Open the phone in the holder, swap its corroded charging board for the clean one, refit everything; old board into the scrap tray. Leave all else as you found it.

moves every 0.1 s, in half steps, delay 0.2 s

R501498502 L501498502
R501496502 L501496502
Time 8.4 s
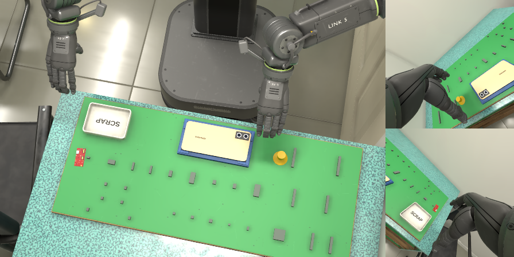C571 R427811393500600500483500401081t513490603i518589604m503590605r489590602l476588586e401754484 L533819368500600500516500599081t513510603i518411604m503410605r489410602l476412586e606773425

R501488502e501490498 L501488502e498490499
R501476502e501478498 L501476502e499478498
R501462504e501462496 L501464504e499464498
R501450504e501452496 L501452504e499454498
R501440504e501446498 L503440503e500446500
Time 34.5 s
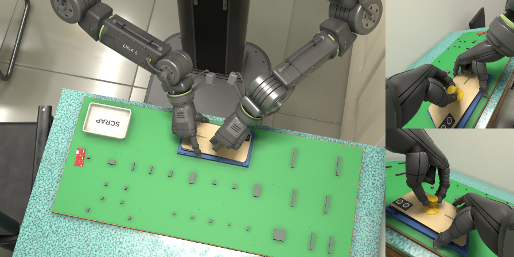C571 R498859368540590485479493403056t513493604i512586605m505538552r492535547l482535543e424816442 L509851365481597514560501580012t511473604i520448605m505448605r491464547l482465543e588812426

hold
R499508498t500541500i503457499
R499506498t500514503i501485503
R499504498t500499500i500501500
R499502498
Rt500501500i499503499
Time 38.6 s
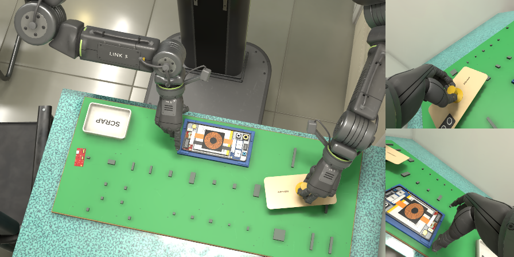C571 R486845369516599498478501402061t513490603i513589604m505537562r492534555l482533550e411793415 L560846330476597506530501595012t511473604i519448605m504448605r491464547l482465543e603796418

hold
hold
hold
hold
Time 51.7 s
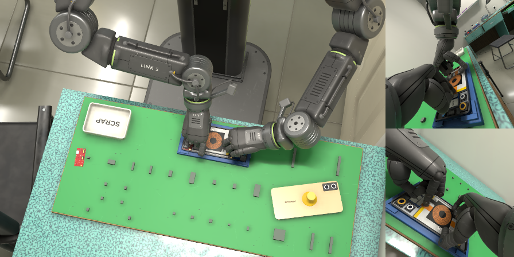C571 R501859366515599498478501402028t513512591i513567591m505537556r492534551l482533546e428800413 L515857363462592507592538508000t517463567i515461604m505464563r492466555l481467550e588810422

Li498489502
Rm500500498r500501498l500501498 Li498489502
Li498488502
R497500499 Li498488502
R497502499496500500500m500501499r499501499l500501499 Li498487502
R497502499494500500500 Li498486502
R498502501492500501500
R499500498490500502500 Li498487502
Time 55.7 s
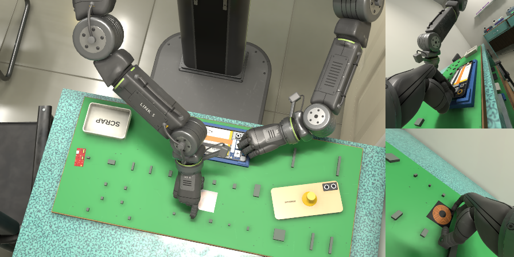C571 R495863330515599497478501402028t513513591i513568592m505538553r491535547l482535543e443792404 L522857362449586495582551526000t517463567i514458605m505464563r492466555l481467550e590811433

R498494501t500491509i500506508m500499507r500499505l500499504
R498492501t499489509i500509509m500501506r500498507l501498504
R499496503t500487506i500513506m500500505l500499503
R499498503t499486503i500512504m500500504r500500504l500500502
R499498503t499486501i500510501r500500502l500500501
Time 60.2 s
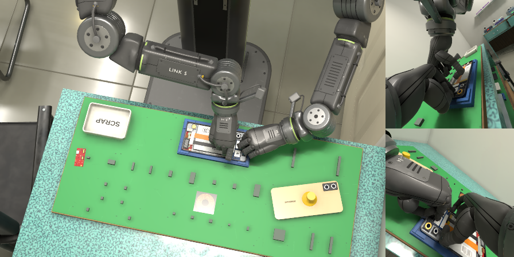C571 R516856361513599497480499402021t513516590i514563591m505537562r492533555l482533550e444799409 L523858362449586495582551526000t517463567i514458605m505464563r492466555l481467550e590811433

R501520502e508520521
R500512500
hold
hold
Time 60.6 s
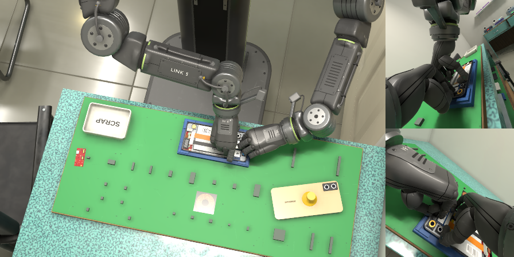C571 R517860361513599497481500402021t513516590i514563591m505537562r492533555l482533550e445802412 L523858362449586495582551526000t517463567i514458605m505464563r492466555l481467550e590811433

Rt501500501
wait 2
Rt501505500i500495500 Li499496501
Ri501495500
Ri501495500
Rt501500500i500499500 Li499497500
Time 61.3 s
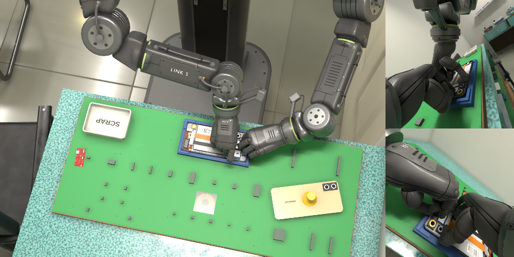C571 R517860361513599497481499402019t513517590i514561591m505537562r492533555l482533550e445802413 L523858362449586495582551526000t517463567i514458605m505464563r492466555l481467550e590811433

Rt500502500i500496499m500500499 Li499497500
Rt500503499m500500497r500500498l500500498 Li499497500
Rt500504499i501495498 Li499498500
Rm500500497r500500497
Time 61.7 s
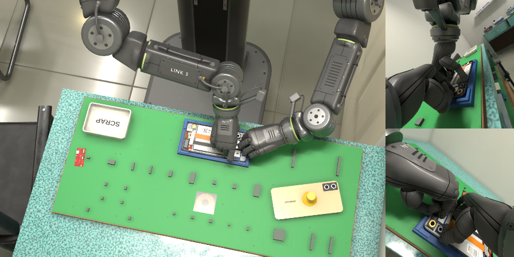C571 R517859361513599497481499402018t514518590i514560592m505537561r492533555l482533550e445802413 L523858362449586495582551526000t517463567i514458605m505464563r492466555l481467550e590811433

Rm500500497l500500498
Rr500501498 Li499497500
Li499497500
Li499497500
Li499497500
hold
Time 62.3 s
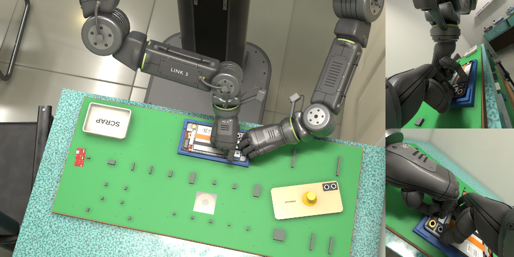C571 R517859361513599497481499402017t514519590i514559591m505537557r492534551l482533547e445802413 L523858362449586495582551526000t517463567i514458605m505464563r492466555l481467550e590811433

hold
R498502501502500499500 Li499496500
R498500501506500498500 Li499496500
R498500501507500497500 Li499496500
R498500501510500498500 Li499496500
R498498501510500498500t501505499i501494499m500500499r500501499l501501499 Li499496500
R498498501508500499500 Li499496500
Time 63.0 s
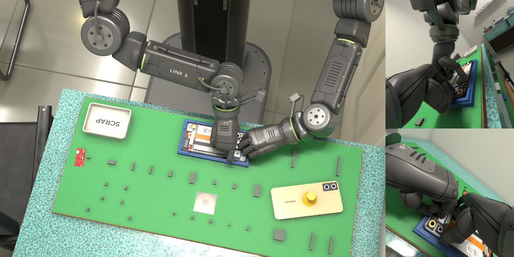C571 R517859361514599500481503402017t514519591i514559591m505537557r492534551l482533547e445802412 L523858362449586495582551526000t517463567i514458605m505464563r492466555l481467550e590811433

R498498501507500497500 Li499496500
R500498500507500497500
R500498500509500496500
R500498500509500496500t500507497m500500499r500500498l500500499
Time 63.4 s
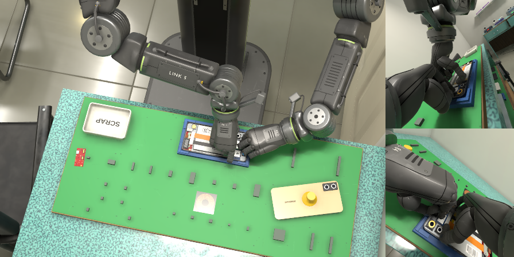C571 R517859361515599505481508402017t514518592i514559591m505537556r492535551l482534546e445802412 L523858362449586495582551526000t517463567i514458605m505464563r492466555l481467550e590811433

R499496503509500496500i501493499m500500498l500500498
R499496503510500498500t501508496
hold
Ri501492498m500501499r500501499l500501499 Li499495500
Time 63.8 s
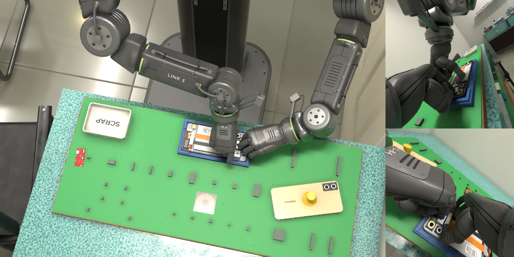C571 R517859361517598510481513403015t514520591i515558591m505537555r492535549l482534544e445801411 L523858362449586495582551526000t517463567i514458605m505464563r492466555l481467550e590811433

Rt500503499i501492497m500501499
Rt500502500r499501499
Ri501491497m500500499
Rt500501500r500500499
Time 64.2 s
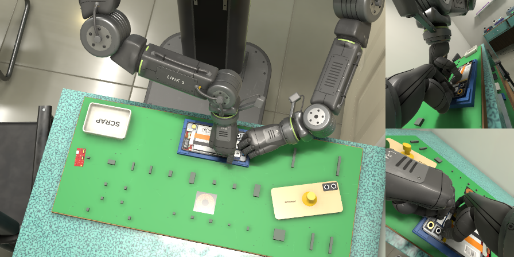C571 R517859361517598512480515403008t514527588i514558591m505538554r491536548l482535543e446801411 L523858362449586495582551526000t517463567i514458605m505464563r492466555l481467550e590811433

R499498503t500502500i501490497r500500499 L499498503500500500500
hold
Ri502490497
R500498504t500499501i501494498
Rt500498501i501495498m500500502r500500501l500499501
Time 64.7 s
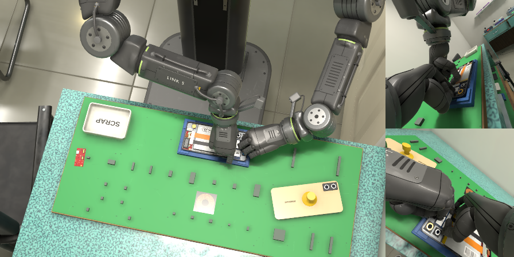C571 R517859360517598512481515403005t514529588i515555591m505538553r491536547l482535543e445801411 L523857362448586496582551526000t517463567i514457605m505464563r492466555l481467550e590811433

R500498504t500495502i500501500m500499507r500498506l501498505
hold
Rm500500505l500499504 Li499496500
Ri500499500m500500504 Li499496500
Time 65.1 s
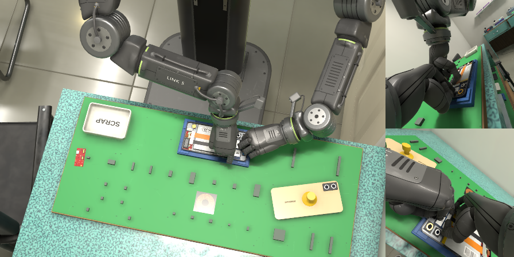C571 R517859361517598512481515403007t514526590i515555592m505537557r492535550l482534546e445801411 L523857362448586495582551526000t517463567i514457605m505464563r492466555l481467550e590811433

Rr500500502l500500501 Li499496500
Rt500497500i500501499l500500501 Li499496500
Rt499492501i498507499l500500501 Li499496500
Rt499492501i498509499r500500501
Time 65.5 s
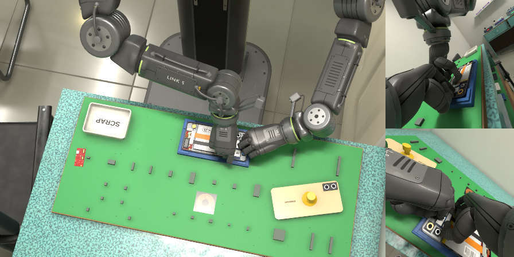C571 R517859361517598512481515403010t514524590i515556592m505537562r492534554l482533549e445801411 L523857362449586495582551526000t517463567i514457605m505464563r492466555l481467550e590811433

Rt499494500r500500501l501500501
Li499497500
Li499497500
Li499497500
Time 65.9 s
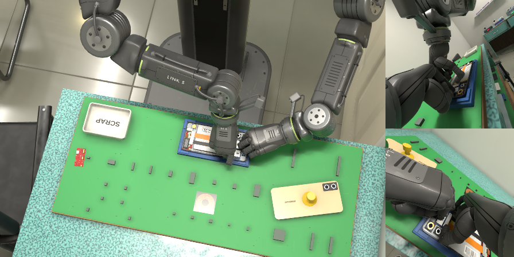C571 R517859361517598512481515403022t513516591i514563591m505537562r492534555l482533550e445801411 L523857362449586495582551526000t517463567i514457605m505464563r492466555l481467550e590811433

Ri499502501 Li499497500
R499498503 Li499497500
R499494503 Li499497500
R499492503
R499492503 Li499498500
R499494503i500499500
Ri500498500
hold
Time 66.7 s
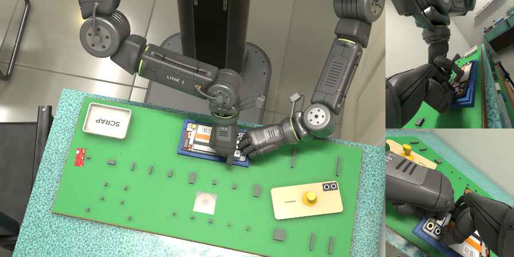C571 R517858361517598512481515403022t513516591i513565592m505537562r492534555l482533550e445801411 L523857362449586495582551526000t517463567i514457605m505464563r492466555l481467550e590811433

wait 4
R497498503
hold
hold
hold
R498498505492500501500 L498506501499500498500
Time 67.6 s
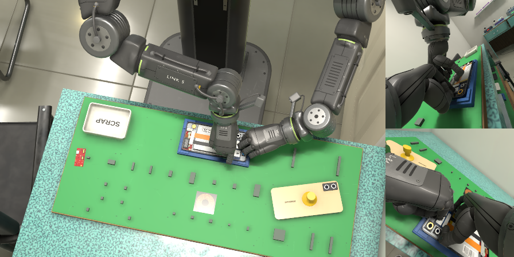C571 R517857361517598512481515403022t513515591i513563592m505537562r492534555l482533550e445801411 L523857362449586495582551526000t517463567i514457605m505464563r492466555l481467550e590811433

R496498506482500503500 L497510499
R495498508476500505500
R495498508474500505500 L498510501499500498500
hold
